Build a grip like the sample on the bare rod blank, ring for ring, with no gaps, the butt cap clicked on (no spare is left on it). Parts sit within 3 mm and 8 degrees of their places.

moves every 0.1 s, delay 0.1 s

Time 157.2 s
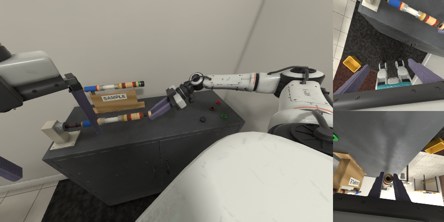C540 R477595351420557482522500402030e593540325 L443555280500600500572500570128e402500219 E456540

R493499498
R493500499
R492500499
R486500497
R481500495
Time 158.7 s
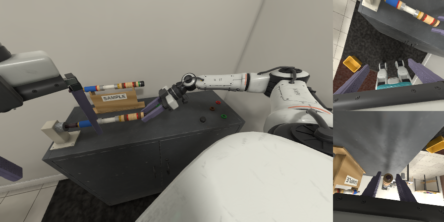C540 R468594349421558482523500403048e588542329 L443555280500600500572500570128e402500219 E456540

R509480511509493491500
R512482522517487484500
R515489533524482477500
R514498540526481474500
R513505543527481474500
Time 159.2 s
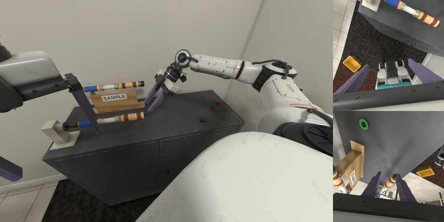C540 R475587362448585489550520416048e576538336 L443555280500600500572500570128e402500219 E456540

R512512543527480474500e459488515
R511516544527480473500
R510519544528480473500
R509522542528480474500
R508524539528479474500
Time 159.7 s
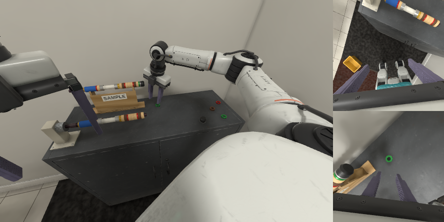C540 R481596386492596526587519454048e556535342 L443555280500600500572500570128e402500219 E456540

R507525535526480475500
R504521524521485480500
R502516513514489487500
R500509505507494493500
R500503501503498498500
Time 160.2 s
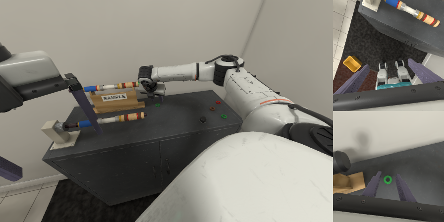C540 R483605397511582556598500481048e547537343 L443555280500600500572500570128e402500219 E456540

R500501500
hold
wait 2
R500501500
R501501500e498496500
hold
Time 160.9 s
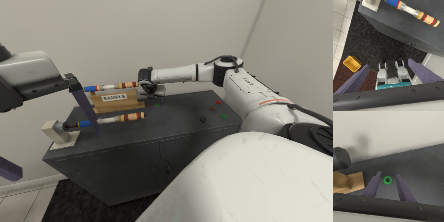C540 R483605398511582557598500481048e548537343 L443555280500600500572500570128e402500219 E456540

hold
hold
R499509500
R499517500
R500516501
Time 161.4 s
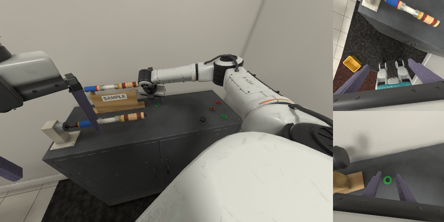C540 R483608397511582557598500481048e547538343 L443555280500600500572500570128e402500219 E456540

R500510500500500500460
R500505500500500500460
R500502500500500500460
hold
hold
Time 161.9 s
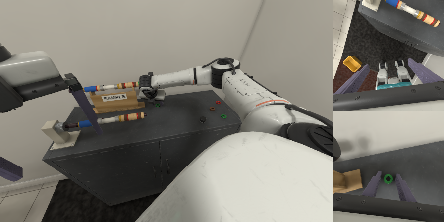C540 R483612398511582557598500481038e547539343 L443555280500600500572500570128e402500219 E456540

R500501500500500500470
R500501500
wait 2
R500489496496503505500
R499477490491506511500
R499471480485510518500
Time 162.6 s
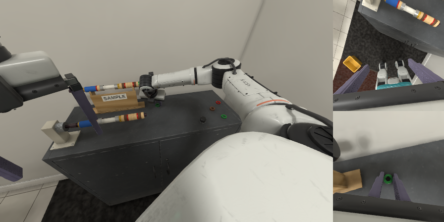C540 R483609396508584553597505478030e550537343 L443555280500600500572500570128e402500219 E456540

R499473470480514525500
R499478464477515528500
R498482461476515528500
R497486459477516528500
R496490459477516529500
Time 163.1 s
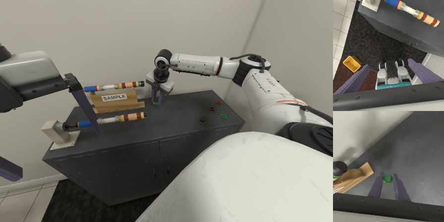C540 R482596378473594520578533446030e573537337 L443555280500600500572500570128e401500219 E456540

R495493459476515529500
R495495460476515529500
R493498461477515529500
R492500465478514528500
R492503476482511522500
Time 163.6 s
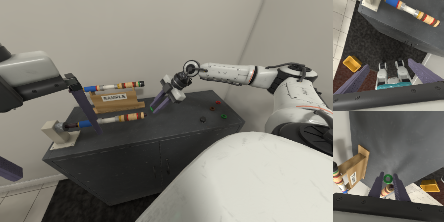C540 R479593356429570498537534414030e595539324 L443555280500600500572500570128e401500219 E456540

R493505487488508515500
R496504495494504507500
hold
hold
hold
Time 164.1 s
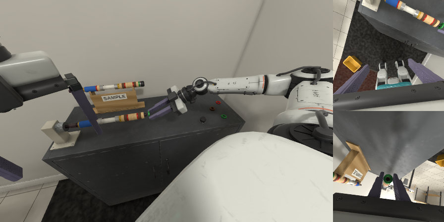C540 R477594351417556496522526406030e598539321 L443555280500600500572500570128e402500219 E456540

R497501499
R493500498
R492500497
R493500498
R493500498
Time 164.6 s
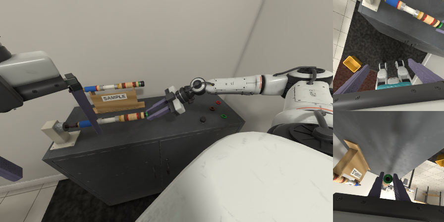C540 R474594351417556496522526406030e596539323 L443555280500600500572500570128e402500219 E456540

R491501498
R491501498
R493500498
R494501498500500500500
R495501499
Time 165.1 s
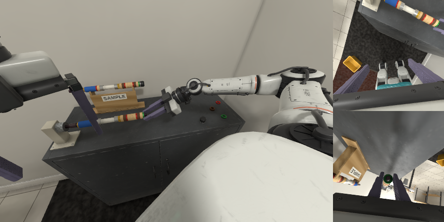C540 R469594350417555496522526406030e593540325 L443555280500600500572500570128e402500219 E456540

hold
hold
R500501499500500500518
hold
hold
hold
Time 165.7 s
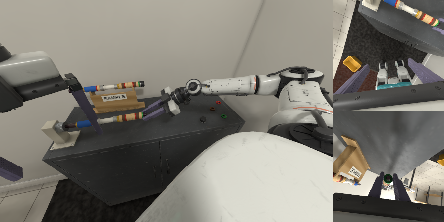C540 R469595349417555496522526406042e593540325 L443555280500600500572500570128e402500219 E456540

R499499501
hold
R502499501500500499500
R513495501502499494500
R527491503505498487500
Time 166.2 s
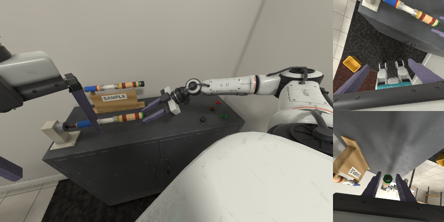C540 R471594349419559496524526406048e594540324 L443555280500600500572500570128e402500219 E456540

R543493505508497478503
R557497508511496471500
R564500510512496468500
R566503511512496467500
R567505511512496467500
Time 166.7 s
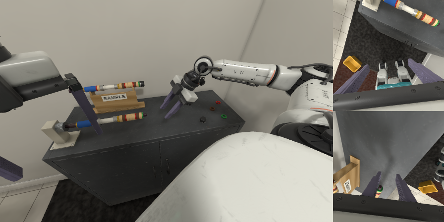C540 R501592354458591507544527414051e599537320 L443555280500600500572500570128e402500219 E456540

R567507510512496467500
R567509510512495466500
R566511510512495465500
R562513509512495465500
R555514508512496466500
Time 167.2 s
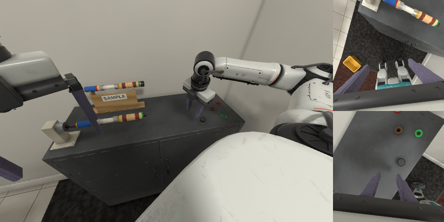C540 R537597359517594529564512424051e598537321 L443555280500600500572500570128e402500219 E456540

R538513506510497473500
R521511503506497482500
R509507501503498491500
hold
R500500499500500499500
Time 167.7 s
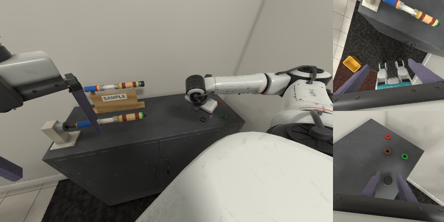C540 R549602361541582540568501427051e595539324 L443555280500600500572500570128e402500219 E456540

hold
hold
R500515500
R500528500
R500524500
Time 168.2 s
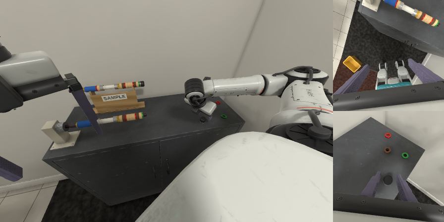C540 R549608361542582539568500427051e594540325 L443555280500600500572500570128e402500219 E456540

R500512500500500500460
R500505499500500500460
R500502499500500500460
R500500500500500500462
hold
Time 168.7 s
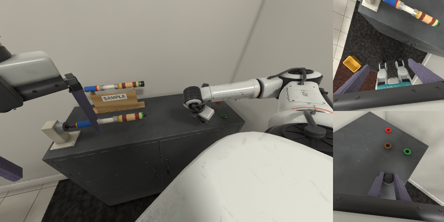C540 R549611361542582540568500427031e593541325 L443555280500600500572500570128e402500219 E456540

hold
hold
R500500500
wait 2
R494489499497501505500
R486477498493503512500
R471473496489506521500
R456474494485509528500
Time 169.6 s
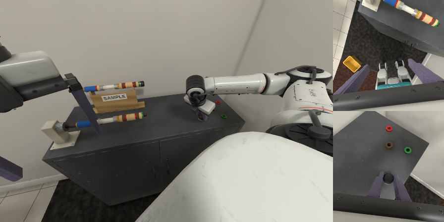C540 R542603360528591529564505423031e596538323 L443555280500600500572500570128e401500219 E456540

R446479492483509531500
R441483492483509532500
R438487492484509532500
R437490491484509532500
R437494491483509532500
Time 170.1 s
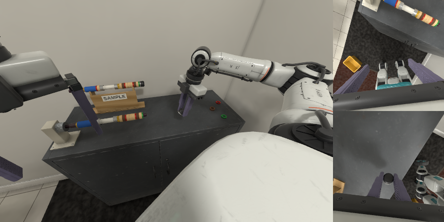C540 R510594355473596498544511411031e595538324 L443555280500600500572500570128e402500219 E456540

R438497491483509532500
R440500491483509532500
R446502492484509531500
R461505495488508524500
R476507497492506516500
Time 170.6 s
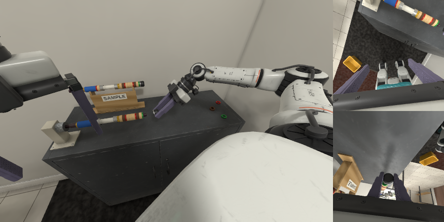C540 R480593351425564482525502403031e594540325 L443555280500600500572500570128e402500219 E456540

R489506498496503508500
hold
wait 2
R500501499
hold
R498500499
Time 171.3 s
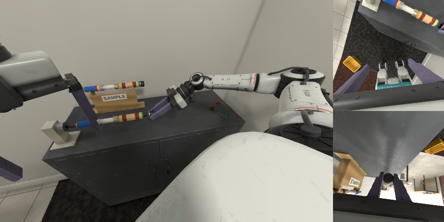C540 R477595351420558482523500403031e594541325 L443555280500600500572500570128e402500219 E456540

R495500498
R493500498
R493500499
R493500499
R494500498
